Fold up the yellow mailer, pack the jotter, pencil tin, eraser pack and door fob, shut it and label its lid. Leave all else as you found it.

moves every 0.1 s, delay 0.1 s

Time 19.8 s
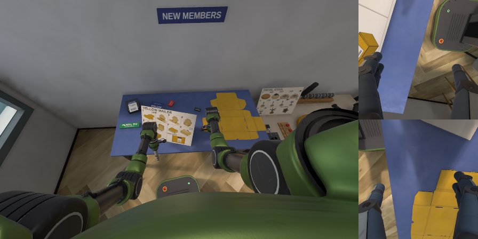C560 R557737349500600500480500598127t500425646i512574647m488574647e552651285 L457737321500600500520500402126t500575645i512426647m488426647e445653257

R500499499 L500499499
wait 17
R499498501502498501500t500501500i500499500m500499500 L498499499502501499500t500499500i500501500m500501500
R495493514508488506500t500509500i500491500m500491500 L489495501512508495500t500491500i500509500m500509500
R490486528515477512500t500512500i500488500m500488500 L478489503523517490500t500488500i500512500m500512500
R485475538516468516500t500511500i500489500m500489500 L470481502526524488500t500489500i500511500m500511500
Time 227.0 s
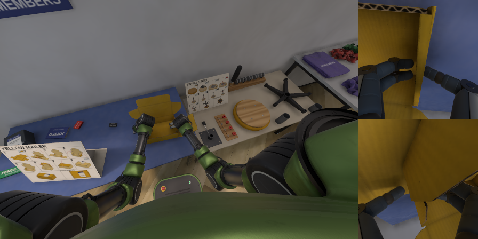C560 R492719364456586527416472454045t500468629i512530631m488530630e546655267 L437715347500598521402505479014t500515627i512485629m488485629e445654253

Lt500492496
L500500499t500493496i500506497m500506497
hold
L500501499i500506497m500505497
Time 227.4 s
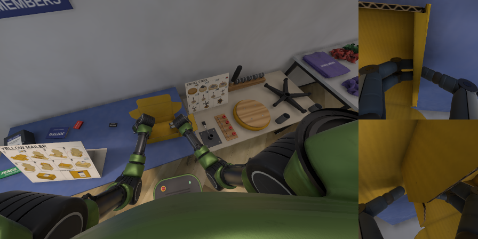C560 R492719364456586527416472454045t500468629i512530631m488530630e546655267 L437715347500598521402505479005t500510625i512488628m488488628e445654253

Lt500492496i500508497m500507497
hold
hold
Lt500492496m500507497
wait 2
R507483491492502501500t500501500i500499500m500499500
R515467483484504503500t500504499i500497499m500497499
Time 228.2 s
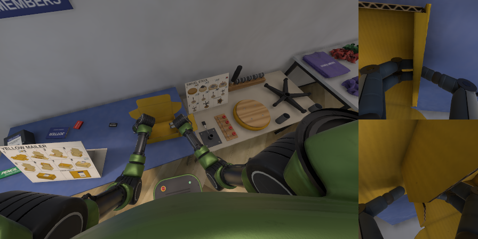C560 R492719364456586526416471455045t500468629i512530631m488530630e546655267 L437715347500598521402505479004t500510626i512489629m488489628e445654253

R521462476477505509500t500502500i500499500m500499500
R521470472475504516500t500500501
R517485468479500524500t500499501
R509496468485498529500
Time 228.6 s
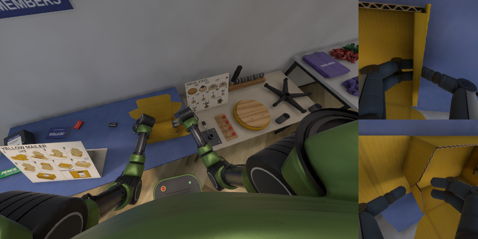C560 R499708355446584506419450469042t500470629i512529630m488529630e548655266 L437715347501598521402505479004t500510626i512488629m488489628e445654253

R497501478492498522500
R486499491497499512500
R480498501
R478499503
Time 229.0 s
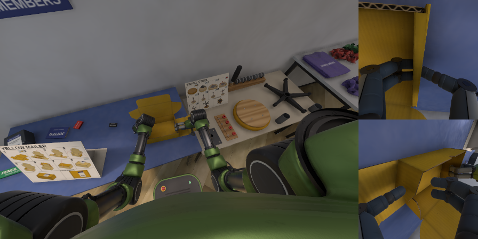C560 R497707349427569497434429474042t500470630i512529631m488529630e549655263 L436715347500598521402505479004t500510626i512489629m488489628e445654253

R477499501
R477499497
R478499493
R481499491
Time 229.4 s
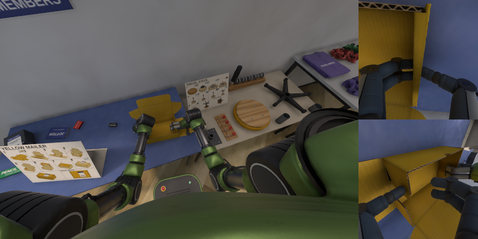C560 R489707349427569497434429474042t500470630i512529631m488529630e548655265 L437715347500598521402505479004t500510626i512489629m488489628e445654253

R487499493
R496500496
R514500503
R530499508
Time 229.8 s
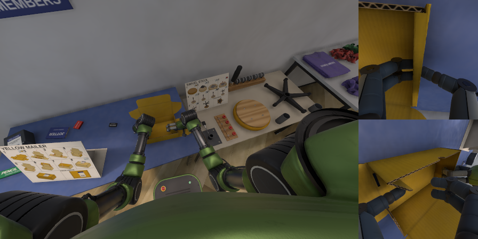C560 R485707347428569497434430474042t500470630i512529631m488529630e548655265 L437715347500598521402505479004t500510626i512489629m488489629e445654253

R540496513499500499500
R541493515497500499500
R540490518495500498500
R539488520494500497500
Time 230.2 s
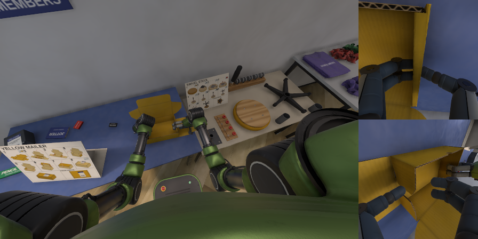C560 R498706352428569496434429475042t500470630i512529631m488529630e549655267 L436715347500598521402505479004t500510626i512489629m488489629e445654253

R539487520494500497500
R539489520493500497500
R540494519493500498500
R540499519493500498500
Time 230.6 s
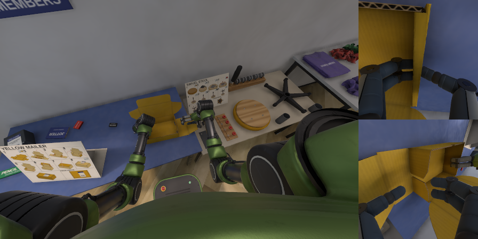C560 R513702359430571490432430481042t500470630i512529631m488529630e549654277 L437715347500598521402505479004t500510626i512489629m488489629e445654253

R541503518493500498500
R539506517494500498500
R530518511496500498500
R518530505498500499500
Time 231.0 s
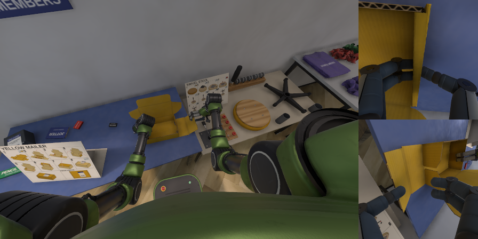C560 R527703366431571484430429487042t500470630i512529631m488529630e552651286 L436715347500598521402505479004t500510626i512489629m488489629e445654253

R504531499
R496523497
R494512497
hold
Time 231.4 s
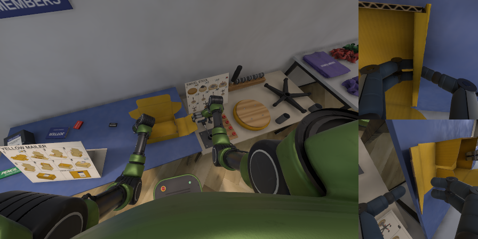C560 R529712366431571483430429488042t500470630i512529631m488529630e552651287 L436715347500598521402505479004t500510626i512489629m488489629e445654253

hold
hold
hold
R487499496501500500500t500498500i500502500m500502500
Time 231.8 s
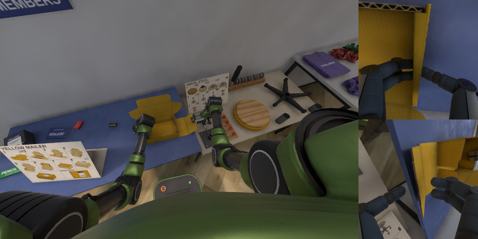C560 R529714366432571483430430488042t500470630i512529631m488529630e552651287 L436715347500598521402505479004t500510626i512489629m488489629e445654253

R476498494502500501500t500497500i500503500m500503500
R468496492502500502500
R469491492503500503500t500497502i500503502m500503502
R475484492502500505500
